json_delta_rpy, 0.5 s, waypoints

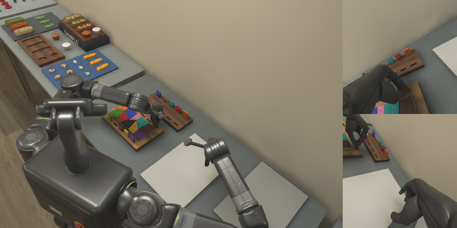R 392 -298 112, 0 1 -100, 98 18 0, 34, tips 15 13 124, 15 81 126, 6 43 74, -10 40 66, -22 39 60. L 491 7 64, 1 -2 -100, -99 12 -1, 3, tips 14 -35 125, 24 -51 126, 6 -54 125, -10 -43 56, -22 -42 51. Base. Camera -225 -393 986, 63 28 -73, 47 -88 6

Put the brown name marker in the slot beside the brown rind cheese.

{"right": {"position": {"x": -0.1, "y": 0.2, "z": 0.0}, "grip": 0.36, "thumb": {"thumb_x": 0.1, "thumb_y": -0.1, "thumb_z": 0.0}, "index": {"index_x": 0.0, "index_y": 0.2, "index_z": 0.0}, "middle": {"middle_x": 0.0, "middle_y": 0.0, "middle_z": 0.1}, "ring": {"ring_x": -0.1, "ring_y": 0.0, "ring_z": -0.1}, "little": {"little_x": 0.3, "little_y": 0.0, "little_z": 0.1}}, "left": {"position": {"x": 3.1, "y": -2.0, "z": 18.9}, "rotation": {"roll": 0.0, "pitch": 0.1, "yaw": -0.2}, "grip": 0.14, "thumb": {"thumb_x": 0.3, "thumb_y": 7.5, "thumb_z": -0.1}, "index": {"index_x": -0.7, "index_y": -7.3, "index_z": -0.5}, "middle": {"middle_x": 0.0, "middle_y": -7.3, "middle_z": -0.2}, "ring": {"ring_x": -0.1, "ring_y": 0.4, "ring_z": 1.0}, "little": {"little_x": 0.7, "little_y": 0.8, "little_z": 0.7}}, "base": {"forward": -0.1, "left": -0.1, "turn_left": 0.0}}
